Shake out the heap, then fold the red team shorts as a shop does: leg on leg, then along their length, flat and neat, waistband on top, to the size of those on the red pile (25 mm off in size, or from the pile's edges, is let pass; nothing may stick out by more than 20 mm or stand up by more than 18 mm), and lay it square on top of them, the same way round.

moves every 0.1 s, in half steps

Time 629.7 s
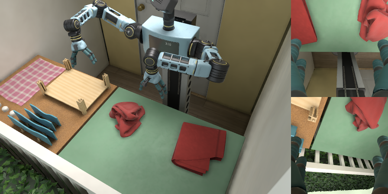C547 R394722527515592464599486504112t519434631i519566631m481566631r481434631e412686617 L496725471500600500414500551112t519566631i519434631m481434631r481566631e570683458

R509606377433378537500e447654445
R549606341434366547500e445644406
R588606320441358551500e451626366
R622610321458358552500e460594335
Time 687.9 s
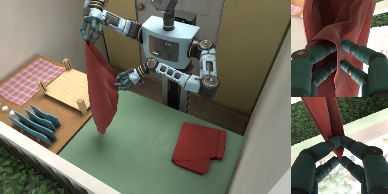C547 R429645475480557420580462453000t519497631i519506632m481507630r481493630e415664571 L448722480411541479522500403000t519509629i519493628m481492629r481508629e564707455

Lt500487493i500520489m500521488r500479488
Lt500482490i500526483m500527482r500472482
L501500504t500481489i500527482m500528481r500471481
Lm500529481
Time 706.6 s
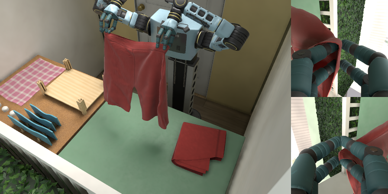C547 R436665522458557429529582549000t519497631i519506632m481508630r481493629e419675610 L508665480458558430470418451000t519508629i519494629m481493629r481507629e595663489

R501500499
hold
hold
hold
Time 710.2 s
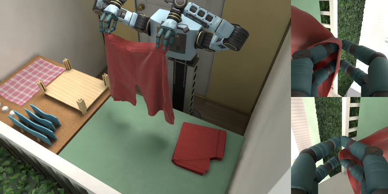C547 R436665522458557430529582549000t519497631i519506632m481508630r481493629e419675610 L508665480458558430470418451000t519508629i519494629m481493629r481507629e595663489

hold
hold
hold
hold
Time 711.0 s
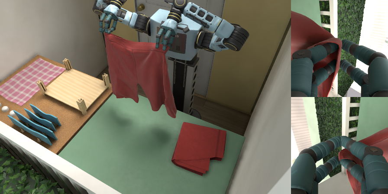C547 R436665522458557429529582549000t519497631i519506632m481508630r481493629e419675610 L508665480458558430470418451000t519508629i519494629m481493629r481507629e595663489

R495500486499500501500 L497498486499500501500
R488500467497500503500 L488500467496500501500
R476502440494500503500 L478502440493500504500
R466502419491500506500 L467504417491500506500
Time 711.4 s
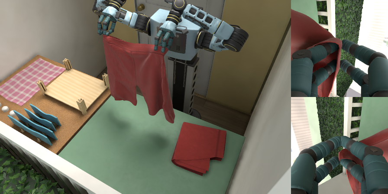C547 R434665517457556429528583548000t519497631i519506632m481508630r481493629e419675608 L505665475457556429471417452000t519508629i519494629m481493629r481507629e594664488

R455504396487500507500 L455506393489500508500
R445508377486500508500 L447508376486500508500
R439512367484500510500e501502438 L440510366484500510500
R434514363484500510500e504502432 L439514362483500508500
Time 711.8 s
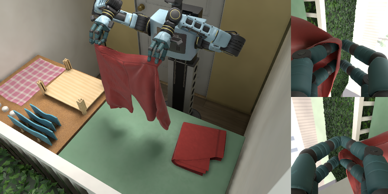C547 R425666498455550425525587543000t519497631i519506632m481508630r481493629e419675600 L496666455455550426475413457000t519508629i519494629m481493629r481507629e591668485

R432516363484500510500e507504429 L436516362481500510500
R430516364483500511500e508508422 L433516362481500510500
R425518359483500511500e513512415 L426518357483500511500
R418520352481500510500e519516404 L420518352483500511500
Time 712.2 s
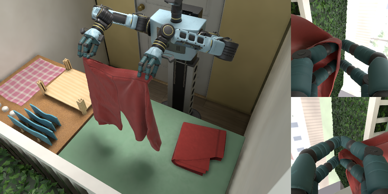C547 R414669476453542422521591536000t519497631i519506632m481508630r481493629e420676588 L485669433453542422479409464000t519508629i519494629m481493629r481507629e584673482

R409522343481500510500e530520390 L412524343483500511500
R405526339481500512500e543526378 L408526339481500510500i500528481
R409532349481500512500e553532376 L409532346480500511500
R417538366481500512500 L419538364480500511500
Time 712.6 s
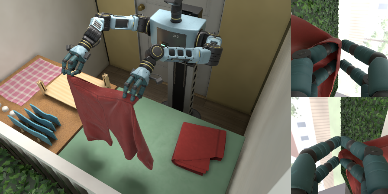C547 R399673450452533419517594528000t519497631i519506632m481508630r481493629e426679571 L471673408452533419483406471000t519508629i519494629m481493629r481507629e567678481

R441548404484500510500 L444548404483500508500
R466558447 L470558449
R500582503497500503500 L503582503496500501500
R530602549507500496500 L530602549506500497500
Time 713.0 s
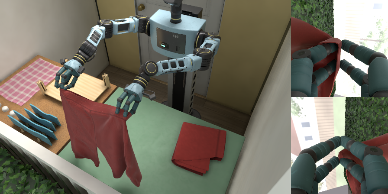C547 R393683442451528418514596524000t519497631i519506632m481508630r481493629e430684561 L465683399451528417485404476000t519508629i519494629m481493629r481507629e557684482

R550612580516500490500 L550614580517500492500e594520465
R559612596524500485500 L559614596526500486500
R562608601530500482500 L562610601530500482500
R561606603531500481500e466512566 L563608603533500479500
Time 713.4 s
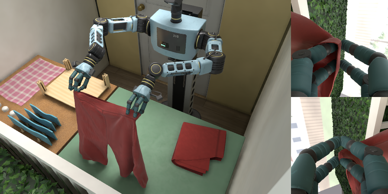C547 R402701456453541422521591535000t519497631i519506632m481508630r481493629e421689573 L474701413453540421480409465000t519508628i519493629m481493629r481507629e572687477

R562606601534500481500 L562608601533500479500
R561608600534500481500 L561608600533500479500
R561608600534500481500 L559610599536500479500
R559610599534500481500 L559608599536500479500
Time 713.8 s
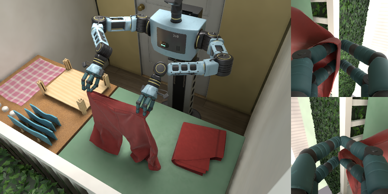C547 R411718471458558430529582549000t519497631i519506632m481508630r481493629e417691583 L483718428458558430471418450000t519508628i519493629m481493629r481507629e581690476

R558612597533500479500 L559610599533500479500e535518496
R558612597533500479500 L559610599531500481500e534516498
R559610596530500482500 L561612597530500482500
R561610597529500484500 L559612596529500484500
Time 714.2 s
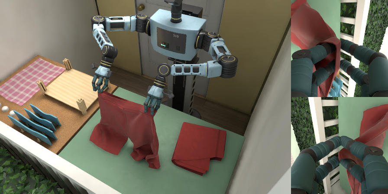C547 R420736486464572440537570561000t519497631i519506632m481507630r481493629e414695590 L492736443464571440464430438000t519507628i519493629m481494629r481507629e587692475

R561612597527500485500e492520535 L559612596527500482500
R558612597527500485500 L559612596526500483500
R558614597526498483500 L558614597526500483500
R556614596526500483500 L558614597526500483500
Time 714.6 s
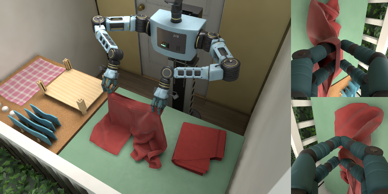C547 R428753501470581450542558570000t519497631i519506632m481507630r481493629e413698596 L500754458470581450459442430000t519507628i519493629m481494629r481507629e592698475

R558614594524500485500 L556614596524500485500
R556614593523500486500 L556614593523500486500e510538499
R556616593521500488500e500522514 L555616591521500488500e506540500
R555618591520500489500e498534516 L555618591520500489500e504544501
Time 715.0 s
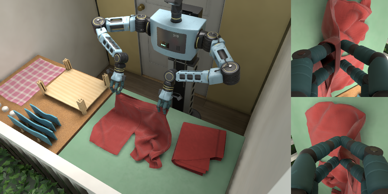C547 R437772515476589460545546576000t519497631i519506632m481507630r481493629e412703601 L509772472477589460455454424000t519507628i519493629m481494629r481507629e594704475

R555618591519500490500e501538513 L555618591517500489500e503550500
R554618590516500490500e503544511 L554618590516500490500e497556503
R555616591514500492500 L554618590514500492500e497560506
R554616590511500492500 L555616591513500493500e496560507
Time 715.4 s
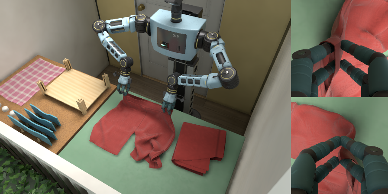C547 R445791529480593468547538580000t519497631i519506632m481507630r481493629e412710603 L517791486481593467453462420000t519507628i519493629m481494629r481507629e593712475

R552604586509500494500 L552606586
R548590576 L548590576506502497500
R540572564 L540572564
R532554550 L532554550
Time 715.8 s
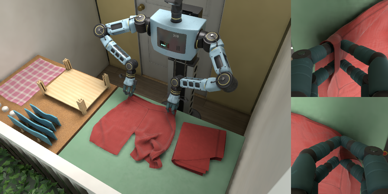C547 R452805541482594470548535581000t519497631i519506632m481507630r481493629e413716603 L524805498482594470452465419000t519507628i519493629m481494629r481507629e593721477

R521534533 L521534533
hold
hold
hold
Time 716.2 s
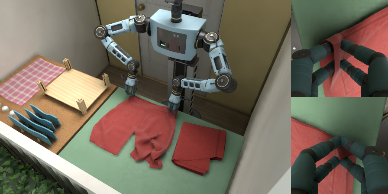C547 R454808544482594470548534581000t519497631i519506632m481507630r481493629e414719604 L526808501482594470452465419000t519507628i519493629m481494629r481507629e593725478

hold
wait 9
R501502501t500520487i500467477m500472482r500527483
R501506501t500508494i500482489m500485492r500514493
R504508504t500493499i500502497m500502499r500498500
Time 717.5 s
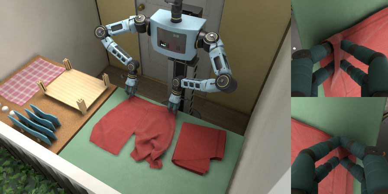C547 R454809544482594470548534581000t519495631i519506631m481508630r481492630e414719604 L526808501482594470452465419000t519507628i519493629m481494629r481507629e593725478

R504508507t500492500i500506499m500505501r500495501
R506504509t500489501i500511500m500511501r500489501
R507502510t500492501i500508501m500509501
R510496513t500493501i500508501m500507501r500492501
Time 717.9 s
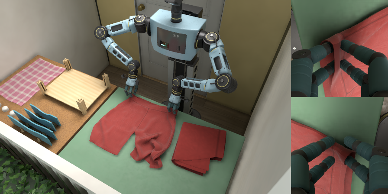C547 R454809545482594470548534581015t519484631i519515631m481517631r481483631e414720604 L526808501482594470452465419000t519507628i519493629m481494629r481507629e593725478

R510490513t500494500i500506500m500505500r500495500
R508478514i500505500r500497500
R507466513t500495500i500505500m500504500r500496500
R504446507t500497500m500503500
